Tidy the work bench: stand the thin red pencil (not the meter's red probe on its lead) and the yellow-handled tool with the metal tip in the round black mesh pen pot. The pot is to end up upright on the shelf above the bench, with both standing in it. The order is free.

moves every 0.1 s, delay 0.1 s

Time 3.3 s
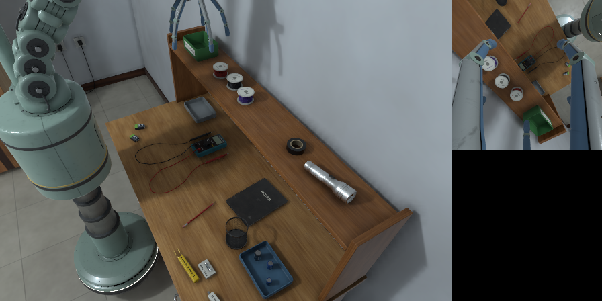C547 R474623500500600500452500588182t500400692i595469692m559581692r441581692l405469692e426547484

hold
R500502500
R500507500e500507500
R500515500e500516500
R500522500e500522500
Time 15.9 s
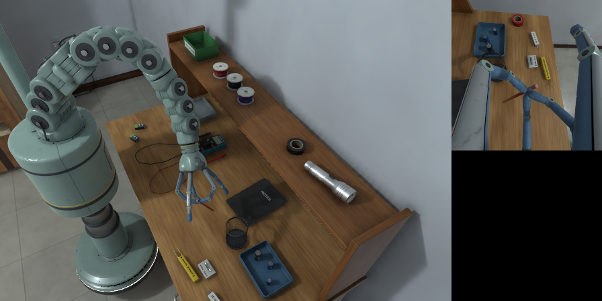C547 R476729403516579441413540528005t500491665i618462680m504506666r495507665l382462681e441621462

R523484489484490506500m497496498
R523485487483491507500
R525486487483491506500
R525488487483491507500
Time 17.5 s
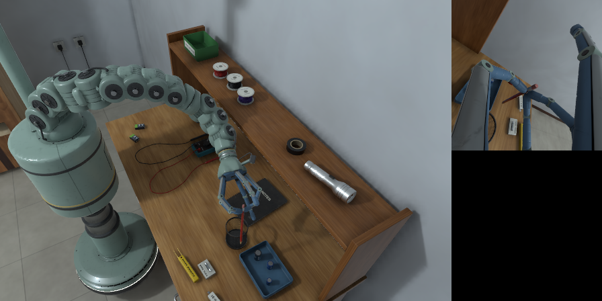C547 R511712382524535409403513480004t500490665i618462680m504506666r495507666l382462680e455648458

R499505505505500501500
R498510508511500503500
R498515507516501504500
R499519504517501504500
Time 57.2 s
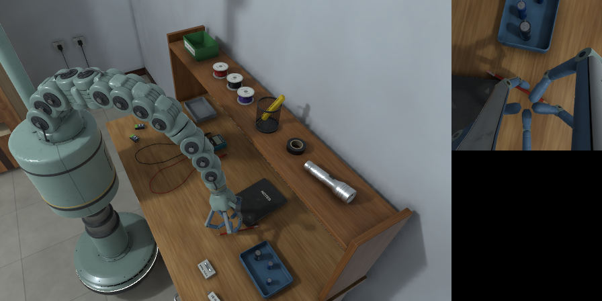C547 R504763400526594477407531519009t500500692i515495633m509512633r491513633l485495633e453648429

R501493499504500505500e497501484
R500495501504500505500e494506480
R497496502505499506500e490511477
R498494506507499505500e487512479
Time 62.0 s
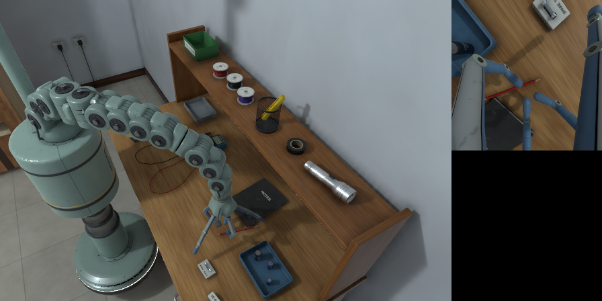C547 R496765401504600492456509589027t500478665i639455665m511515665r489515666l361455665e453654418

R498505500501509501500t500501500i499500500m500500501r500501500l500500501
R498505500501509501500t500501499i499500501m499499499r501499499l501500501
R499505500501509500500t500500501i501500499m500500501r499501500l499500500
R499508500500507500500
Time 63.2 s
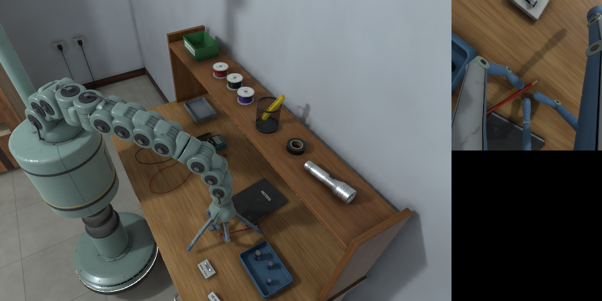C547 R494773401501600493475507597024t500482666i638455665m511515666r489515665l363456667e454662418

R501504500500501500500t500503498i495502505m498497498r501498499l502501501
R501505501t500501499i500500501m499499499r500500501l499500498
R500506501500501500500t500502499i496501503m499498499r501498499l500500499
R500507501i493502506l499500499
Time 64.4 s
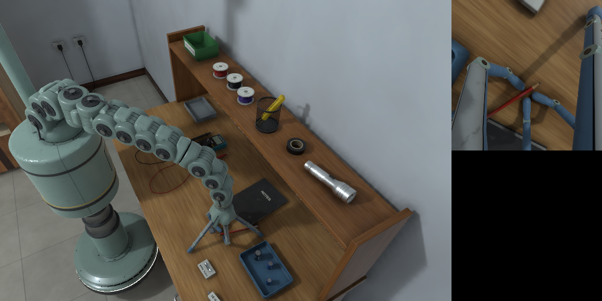C547 R495778401501600493477507597020t500484665i638455666m509513665r490513665l361455665e454667418

Rm500500501r500500501
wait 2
R501501499r500500501
R501502499t500503500m498498500r502498500
Rt500505500m497496500r503496500
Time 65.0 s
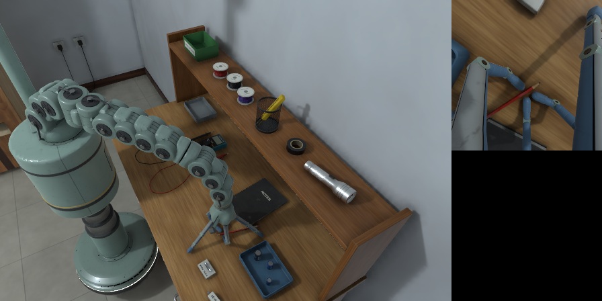C547 R495778401501600493477507597020t500484665i638455666m509513665r491513665l361455665e454667418

hold
Rt500503500m498497501r502497501
R500501500t500503500m498497501r502497501
Rt500503500m498497501r502497501
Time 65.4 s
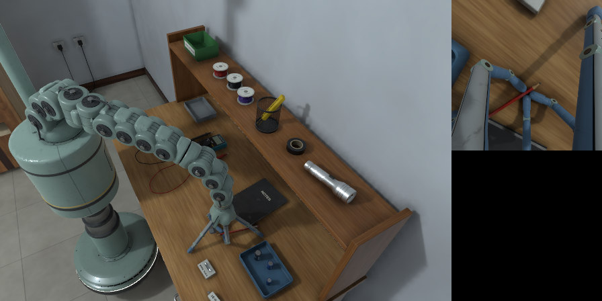C547 R495778401501600493477507597010t500489665i638455666m506509665r494509665l361455665e454667418

Rt500504500m497496500r503496500
Rt500500499m500499500r500499500
Rt500502497i497501502m499498498r501498498l505502504
Ri494502505l508503507
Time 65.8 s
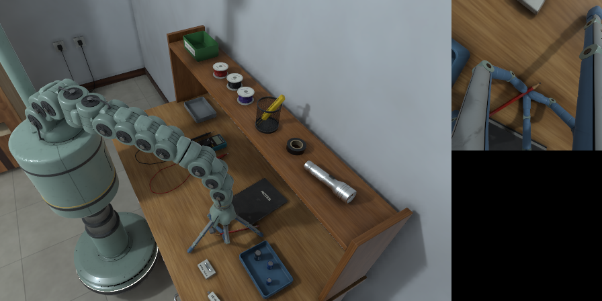C547 R495778401501600493477507597006t500491666i638455666m505507666r495507666l361455665e454667418

Rt500503499i493502506m498498499r502498499l509503508
Rt500502500i491503507l509503507
Ri491503507l509503507
Ri491503507l509503507
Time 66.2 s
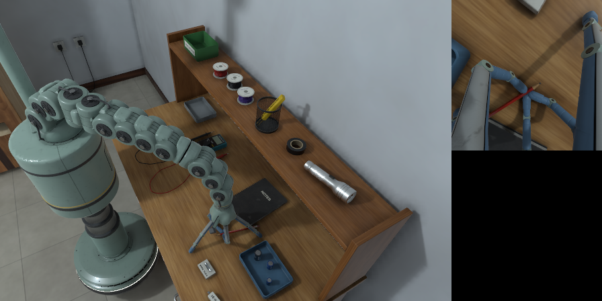C547 R495778401502600493477507597006t500491665i633457670m505507665r495507665l367457670e454667418

Ri491503507l509503507
hold
R499498500
R499489500i491503507m498497498l509503507
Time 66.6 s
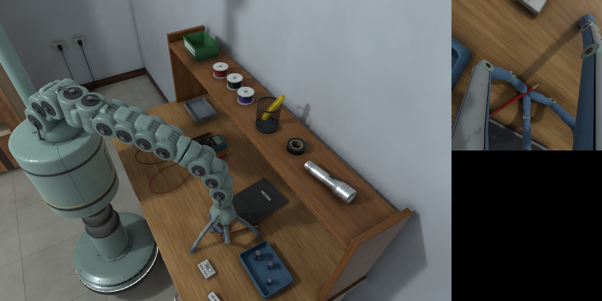C547 R495777401502600493477508597006t500491665i630458673m505507665r495507665l370458672e454667418

R499476501501501500500i491503507l509503507
R498462502502502500500i494502504l506502504
R498452503503504499500
R498446503504508498500
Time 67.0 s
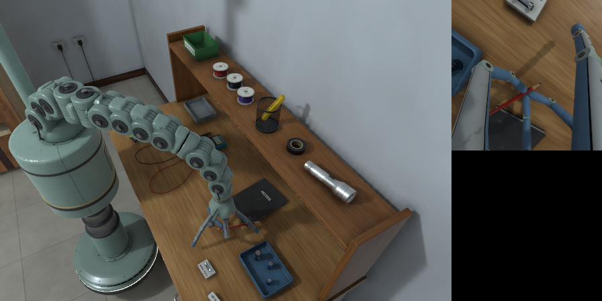C547 R495765402503600494479506598005t500491665i619461681m505507665r495507665l381461681e454656418

R498444504506512497500
R497447505508514497500
R497451505509516496500
R497455505510517496500
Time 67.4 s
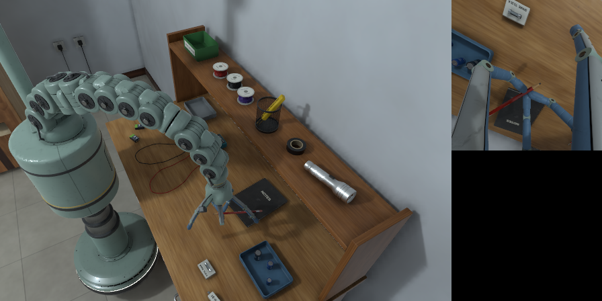C547 R494743404508600502496499600005t500491665i618462681m505507665r495507665l382462681e450634417

R498456504510517497500
R497458505510517498500
R496457505510516498500
R496457505511516498500
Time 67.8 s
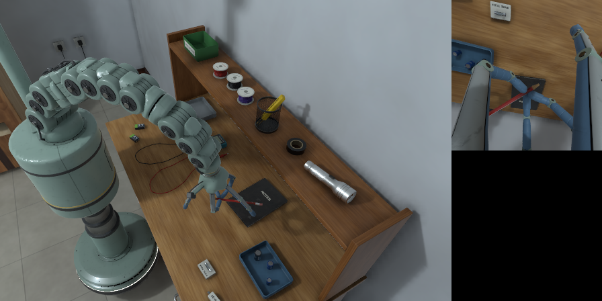C547 R493724407515598512521485597005t500491665i618462681m505507665r495507665l382462681e442619414

R498457504511516498500
R497458505511516499500
R496458506512516499500
R497457505512516499500
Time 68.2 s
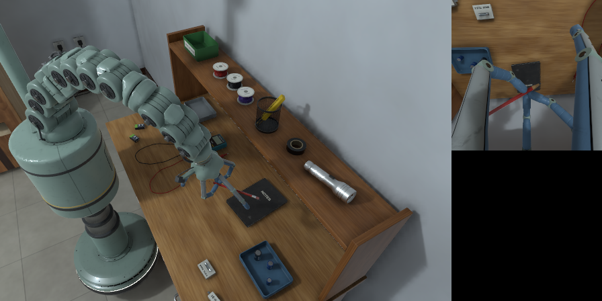C547 R491706410522595523542469585005t500491665i618462681m505507665r495507665l382462681e434607411

R496458505512515500500
R496459506513515501500
R497458506513515501500
R496459506513514501500
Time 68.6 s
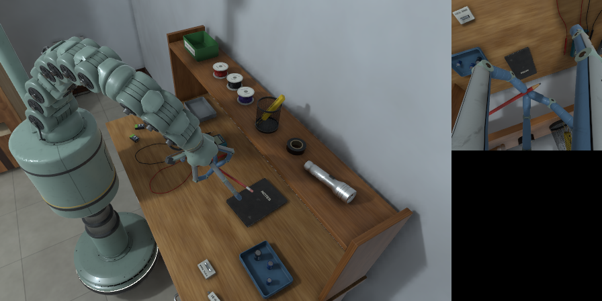C547 R490688413529590533560456567005t500491665i618462681m505507665r495507665l382462681e425597408

R497459507513514502500
R498459507514514502500
R498459509514513502500
R499459509514513502500
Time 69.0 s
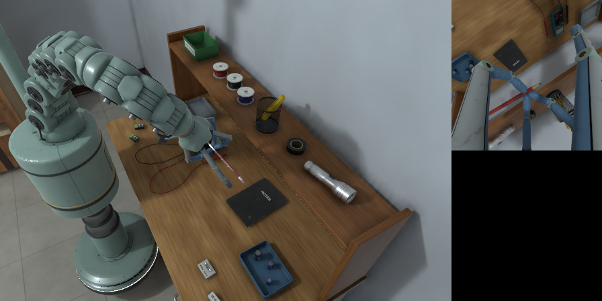C547 R489670416536583543573447543005t500491665i618462681m505507665r495507665l382462681e418591406

R500460510515513503500
R502460510515513504500
R503461512515512504500
R504462514515511504500
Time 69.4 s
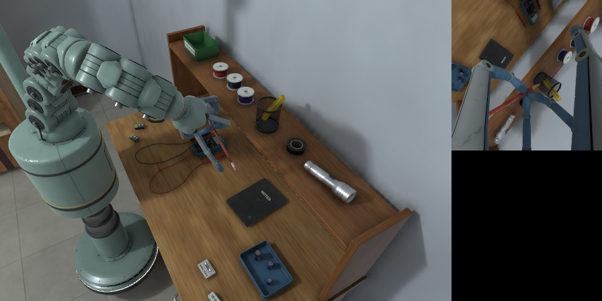C547 R490652421541575552581444516005t500491665i618462681m505507665r495507665l382462681e413586405

R506462514516511504500
R508462515516511504500
R511464518516511505500
R513466520516511505500
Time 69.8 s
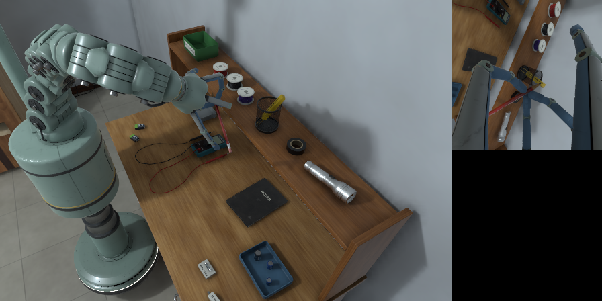C547 R493635428546566560585449490005t500491665i618462681m505507665r495507665l382462681e411584405

R517470521516510505500
R519473523516510505500
R523478525517509506500e511503506
R526482527517509506500
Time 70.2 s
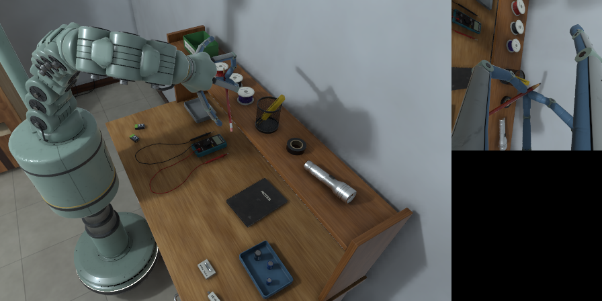C547 R501622438551555566586461467005t500491665i618462681m505507665r495507665l382462681e414584407

R529488526517509506500
R532492528517508506500
R535496529517508506500
R539499533516507506500t500501500
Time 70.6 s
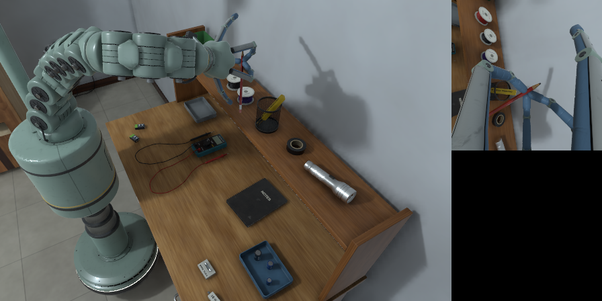C547 R513616450553544572584480450005t500491665i618462681m505507665r495507665l382462681e422588411

R541500536513506504500m497497498
R542503535510505503500
R536507530507503502500t500502499m498498499
R525512523
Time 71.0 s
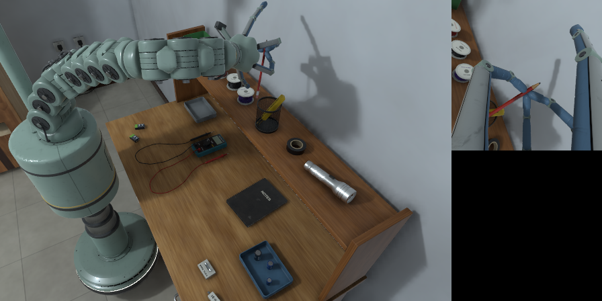C547 R530616465556535575581496442006t500490666i618462681m505507665r495507665l382462681e436597418

R515510512
hold
hold
hold
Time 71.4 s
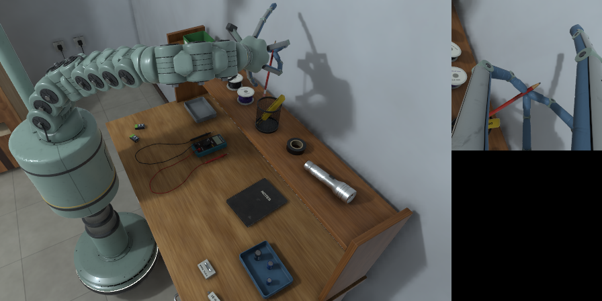C547 R536619470556534576581497441006t500491666i618462681m505507665r495507665l382462681e442604422

hold
R501501500
hold
R502503498502503499500
R504508497505506498500
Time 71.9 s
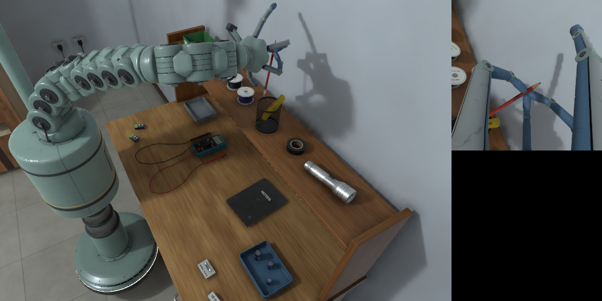C547 R536619470556534575581497441006t500491666i618462681m505507665r495507665l382462681e442603422

R503512496507509497500
R502516492510512497500
R499521491510512497500
R497527493509510498500
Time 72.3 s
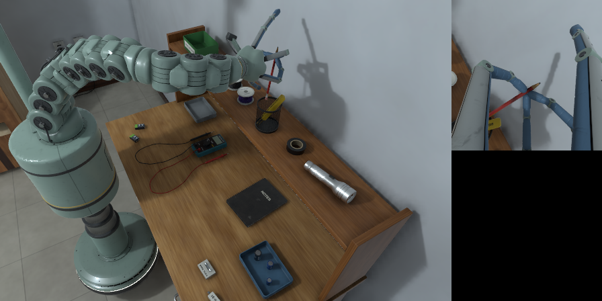C547 R538624467566523571573501432006t500491666i618462681m505507665r495507665l382462681e435600422

R497529496506506499500
R497533499502503500500
R499533499
R499530501
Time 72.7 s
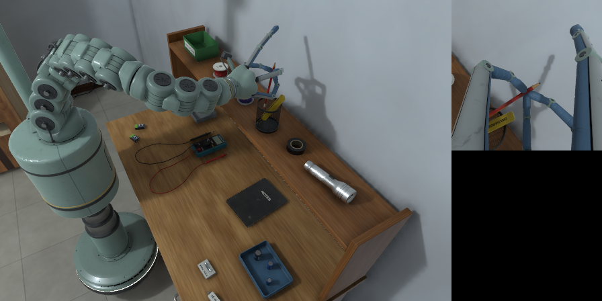C547 R537635465574514566566506425006t500491666i618462681m505507665r495507665l382462681e430606420

R499523500
R499517499
R499511499
R500505500
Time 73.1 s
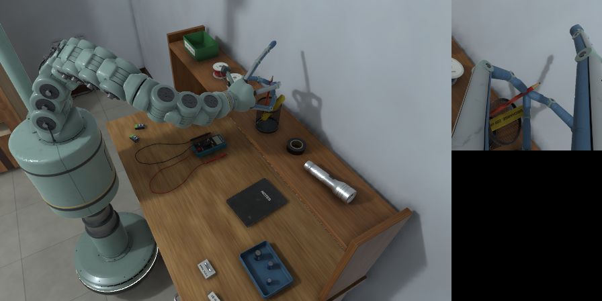C547 R537646465574515566566506425006t500491666i618462681m505507665r495507665l382462681e431612419

hold
hold
hold
hold
Rt500501500m499499500r501499500
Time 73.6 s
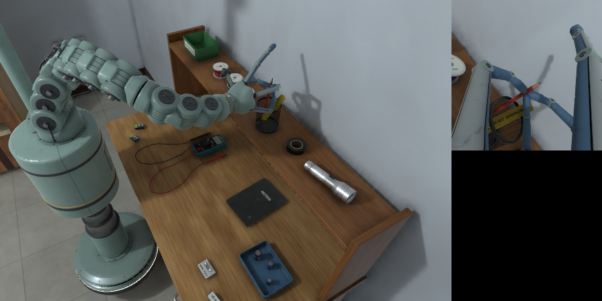C547 R537647465574515566566506425006t500491666i618462681m505507665r495507665l382462681e432613419

Rt500499500m500501500r500501500
Rm501501500r499501500
Rt500498500m501502500r499502500
Rt500497500m502502500r498502500
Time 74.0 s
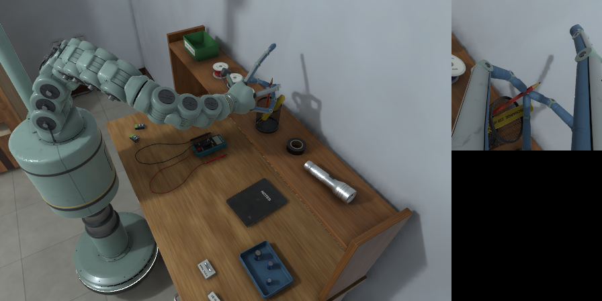C547 R537647465574515566566506425008t500490666i618462681m506508666r494508666l382462681e432613419

Rt500496500i506498496m502503500r498503500l494498496
Ri513496491l488496491
Ri515495489m501502500l485495489
Ri512496490l488496490
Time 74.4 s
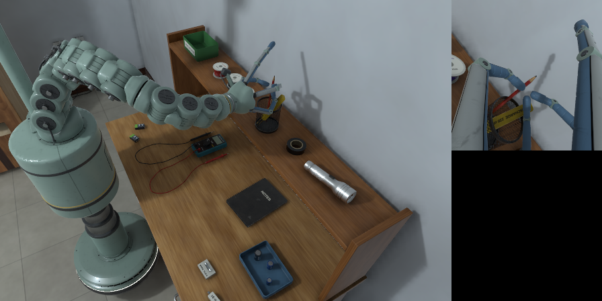C547 R537647465574515566566506425015t500485666i627459675m508511666r492511666l373459675e432613419

R499499499i507498494l492498494
R497489497i504499496l496499496
R493477493i502499498
R485467487l499500499
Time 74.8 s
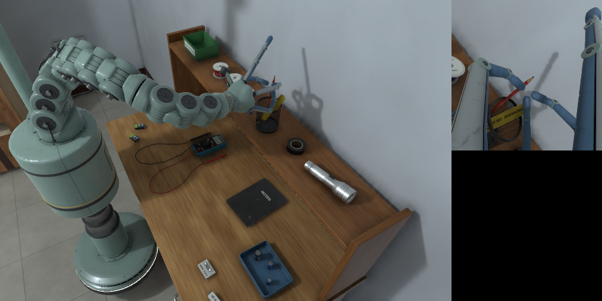C547 R536644464574515566566506425016t500485666i637456667m508511666r492511666l363455667e431612418

R478464480t500499500i501500499m501502500r499502500
R470468473t500493500m504506500r495506500
R464477468t500488500m508510500r492510500
R461487466t500485503m510513505r490513505
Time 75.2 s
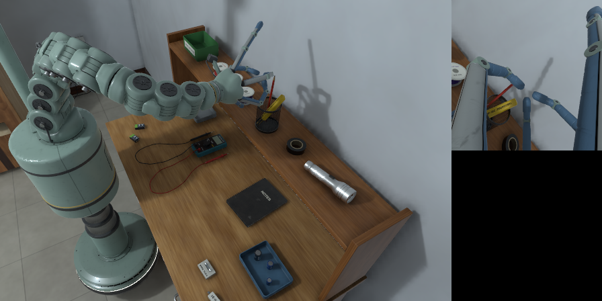C547 R525631455574515565565506424025t500481666i638455666m511515666r489515666l362455666e421601412

R462492465t500487512m510514517r490514517
R469498471t500487522m506508520r494508520
R477500479
R487500488m502503508r498503508
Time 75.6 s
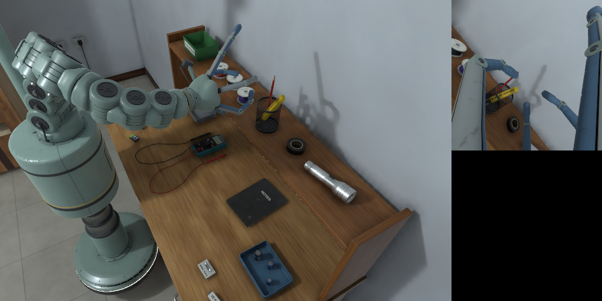C547 R511627442574515565565506424064t500462684i638455666m522531685r478531685l362455666e406597402

Rt500499502m502503503r498503503
R500501499t500498500
hold
hold
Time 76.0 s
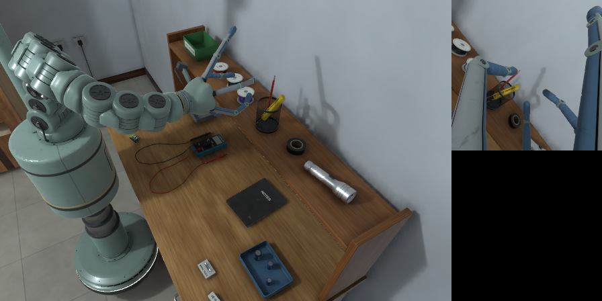C547 R509627440574515566566506425070t500459689i638455666m524533689r476533689l362455666e403597400

hold
hold
hold
hold
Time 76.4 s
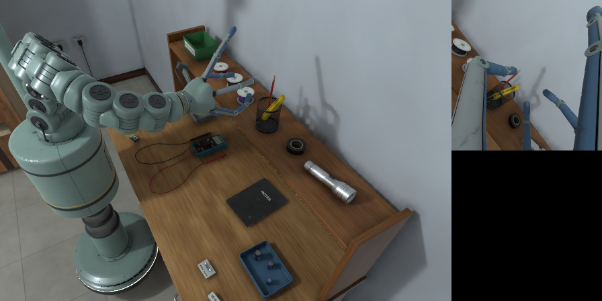C547 R509627440574515566566506425070t500459689i638455666m524533689r476533689l362455666e403597400

hold
hold
hold
hold
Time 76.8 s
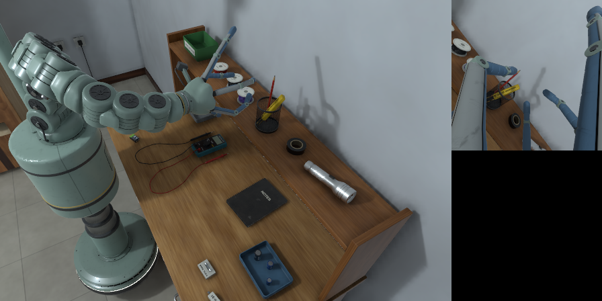C547 R509627440574515566566506425070t500459689i638455666m524533689r476533689l362455666e403597400

done
